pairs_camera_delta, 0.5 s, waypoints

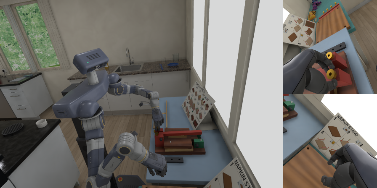R 77 360 723, 13 89 43, 99 -13 -2, 18, tips 15 24 125, 16 69 125, 7 44 74, -10 40 66, -22 39 59. L 115 249 1175, 13 89 44, -12 -43 90, 24, tips 15 -29 125, 24 -69 126, 6 -67 126, -9 -40 58, -21 -40 53. Base. Camera 887, -13 -89 -43

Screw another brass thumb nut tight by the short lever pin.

R: position x=+0 y=+0 z=+0 rotation rx=+0.3 ry=-0.1 rz=+0.1 grip=-1 thumb thumb_x=+0 thumb_y=-1 thumb_z=+0 index index_x=+0 index_y=+0 index_z=+0 middle middle_x=+0 middle_y=+0 middle_z=+0 ring ring_x=+0 ring_y=+0 ring_z=+0 little little_x=+0 little_y=+0 little_z=+0 | L: position x=+0 y=-1 z=-3 rotation rx=-7.3 ry=-46.2 rz=-22.9 grip=-19 thumb thumb_x=+0 thumb_y=-6 thumb_z=+0 index index_x=-1 index_y=+3 index_z=+0 middle middle_x=+1 middle_y=+0 middle_z=-1 ring ring_x=-1 ring_y=+0 ring_z=+8 little little_x=+0 little_y=+1 little_z=+7 | base forward=+0 left=-1 turn_left=+0.0
